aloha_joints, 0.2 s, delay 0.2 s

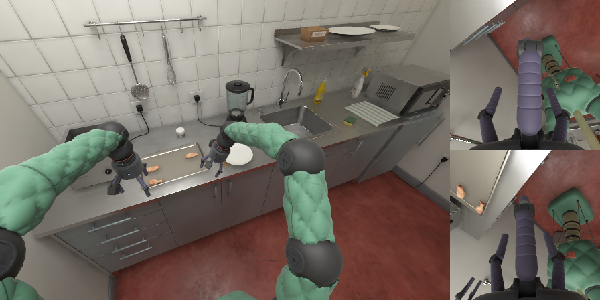R joints 3 24 14 80 -1 51 12, 621 -184 174, 17 31 -93, -24 -91 -35, 82. L joints -16 23 7 83 -20 73 23, 548 114 266, 0 0 -100, 0 -100 0, 102. Torso joints 263. Camera 53 -31 830, 68 -27 -68, -36 -93 0
[-0.282, 0.409, 0.125, 1.447, -0.353, 1.278, 0.404, 1.00, 0.045, 0.426, 0.252, 1.395, -0.026, 0.892, 0.212, 0.81, 0.263]

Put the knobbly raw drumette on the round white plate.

[-0.281, 0.409, 0.125, 1.447, -0.352, 1.278, 0.403, 1.00, -0.031, 0.493, 0.338, 1.384, 0.345, 0.574, 0.211, 0.75, 0.263]
